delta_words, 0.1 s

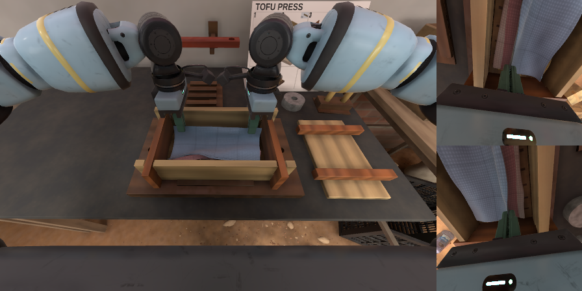R 94 318 282, 0 99 -12, 0 12 99, 2. L -105 318 289, 1 99 -11, -1 -11 -99, 2. Base. Head 0 55. Camera 407, 0 82 57, 100 0 0

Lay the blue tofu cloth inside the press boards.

R down 7 away 6 tipaway 1 close 2 L down 7 away 6 close 2 B500500500
